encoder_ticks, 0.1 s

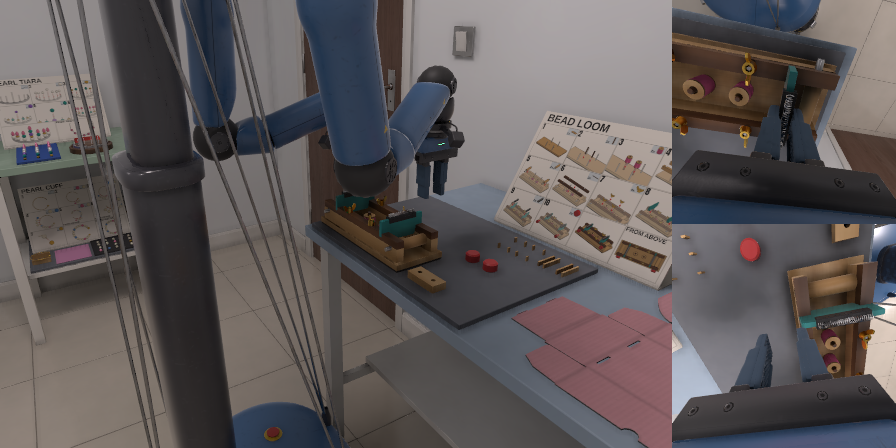R joints -29 10 103 0 -113 -61, 434 -21 145, 0 0 -100, -100 1 0, 32. L joints -11 -11 120 0 -109 11, 355 163 111, 0 0 -100, 0 100 0, 14. Torso joints 747. Base. Camera -270 -829 515, 46 80 -39, 86 -51 -2
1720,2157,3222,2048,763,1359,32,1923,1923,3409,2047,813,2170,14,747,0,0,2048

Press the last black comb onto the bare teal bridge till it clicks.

1720,2157,3222,2048,763,1359,32,1923,1921,3403,2047,821,2169,0,747,0,0,2048
